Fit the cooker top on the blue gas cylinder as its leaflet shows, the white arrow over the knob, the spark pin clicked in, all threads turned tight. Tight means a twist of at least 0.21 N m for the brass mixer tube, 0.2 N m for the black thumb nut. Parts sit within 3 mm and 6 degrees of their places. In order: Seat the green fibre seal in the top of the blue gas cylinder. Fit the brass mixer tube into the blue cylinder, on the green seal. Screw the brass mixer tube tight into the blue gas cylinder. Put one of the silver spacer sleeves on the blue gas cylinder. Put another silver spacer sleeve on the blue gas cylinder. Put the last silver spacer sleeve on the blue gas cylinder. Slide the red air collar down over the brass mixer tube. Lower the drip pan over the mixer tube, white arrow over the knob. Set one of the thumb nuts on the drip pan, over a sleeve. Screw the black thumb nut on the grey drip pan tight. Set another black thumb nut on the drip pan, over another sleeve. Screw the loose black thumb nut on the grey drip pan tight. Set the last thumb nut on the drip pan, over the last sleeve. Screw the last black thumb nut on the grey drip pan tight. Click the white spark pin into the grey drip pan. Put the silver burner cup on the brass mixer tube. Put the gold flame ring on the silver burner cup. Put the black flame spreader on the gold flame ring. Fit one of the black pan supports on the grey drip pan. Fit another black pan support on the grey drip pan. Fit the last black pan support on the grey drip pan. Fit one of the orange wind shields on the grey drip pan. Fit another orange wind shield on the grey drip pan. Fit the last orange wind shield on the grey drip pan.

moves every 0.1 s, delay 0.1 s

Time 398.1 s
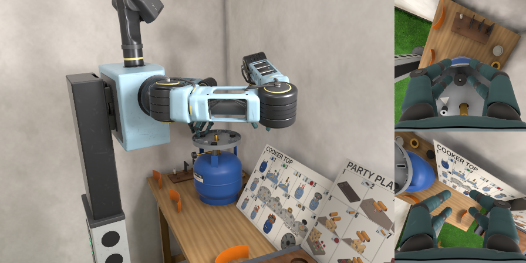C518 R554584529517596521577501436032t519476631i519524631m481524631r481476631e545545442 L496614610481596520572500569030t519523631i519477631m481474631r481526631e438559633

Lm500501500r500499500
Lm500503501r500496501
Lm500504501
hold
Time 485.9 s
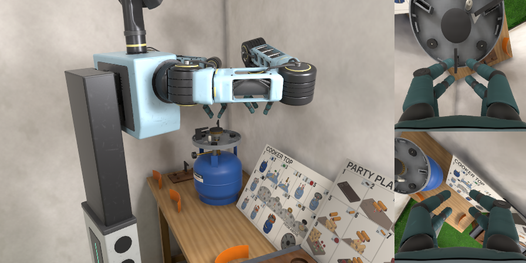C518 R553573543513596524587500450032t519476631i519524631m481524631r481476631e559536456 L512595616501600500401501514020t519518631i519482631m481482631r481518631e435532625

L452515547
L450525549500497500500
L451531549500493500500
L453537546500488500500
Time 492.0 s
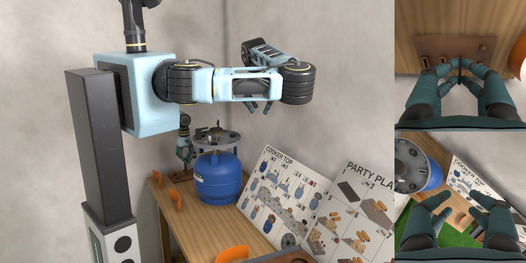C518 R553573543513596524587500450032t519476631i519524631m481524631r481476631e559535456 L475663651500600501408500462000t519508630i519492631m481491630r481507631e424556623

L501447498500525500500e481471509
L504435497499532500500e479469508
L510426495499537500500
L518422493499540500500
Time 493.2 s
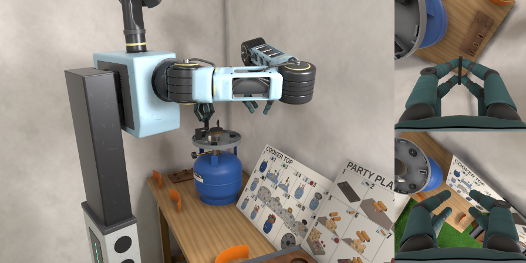C518 R553573543514596524587500450032t519476631i519524631m481524631r481476631e559535456 L507605642500600499434500575000t519508630i519492631m481491630r481507631e436535625

L549458445500542499500
L537459437500542499500e535484486
Re500500501 L524459430500542499500e527481488
L513462426500542500500
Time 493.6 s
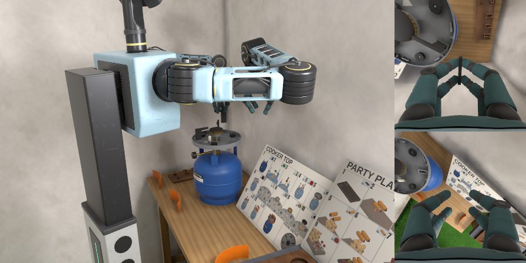C518 R553573543513596524587500450032t519476631i519524631m481524631r481476631e559536456 L524592624500600499477500597000t519508630i519492631m481491630r481507631e448530621

L504465422500542500500
L499478422500542500500
L497495424499541500500
L497514436499537500500e518505490
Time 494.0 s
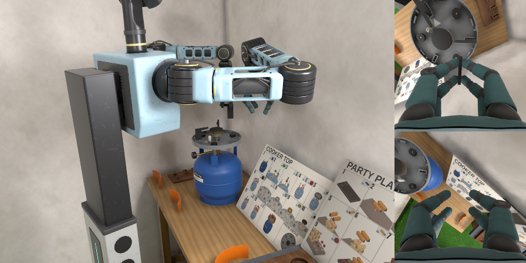C518 R553573543513596524587500450032t519476631i519524631m481524631r481476631e559535456 L527582603500600500519500598000t519508630i519492631m481491630r481507631e452526619

L497529454499532500500e517511491
L497535473499525500500e510514495
L497532487499519500500e505514498
L498523495499512500500
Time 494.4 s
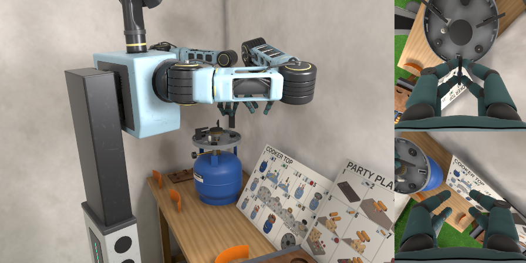C518 R553573543513596524587500450032t519476631i519524631m481524631r481476631e559535456 L527589585500600500555500583000t519508630i519492631m481491630r481507631e457528616

L498512498
hold
hold
hold
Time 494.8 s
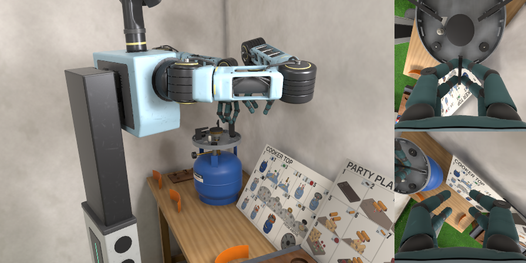C518 R553573543513596524587500450032t519476631i519524631m481524631r481476631e559535456 L527595584499600500564501577000t519508630i519492631m481491630r481507631e458531616

hold
hold
hold
hold
hold
hold
L498499500
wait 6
L499504500500499499500
L499508500501498499500
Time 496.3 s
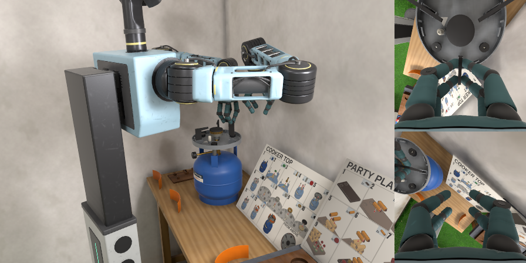C518 R553573543513596524587500450032t519476631i519524631m481524631r481476631e559535456 L527595584499600500564501577000t519508630i519492631m481491630r481507631e458531616

L499511500501497499500
L500511500501497500500
L500509500501498500500
L500508500t500487494i500523487m500523487
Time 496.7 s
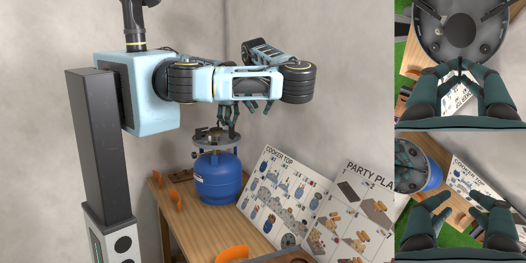C518 R553573543513596524587500450032t519476631i519524631m481524631r481476631e559535456 L527599584500600501561500579000t519508630i519492631m481491630r481507631e458533616

L499508500
L498509500
L498510500
L498510501
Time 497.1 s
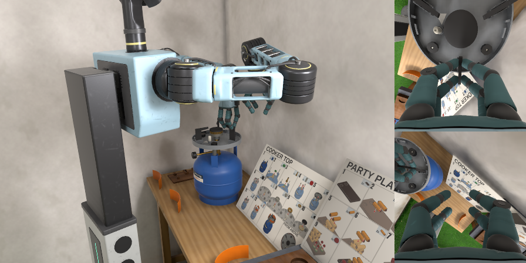C518 R553573543513596524587500450032t519476631i519524631m481524631r481476631e559535456 L527601584500600501561499579000t519508630i519492631m481491630r481507631e459534616

L498506501
hold
hold
Rt500506500i500494500m500494500r500505500 Lt500490495i500518491m500517491r500483490
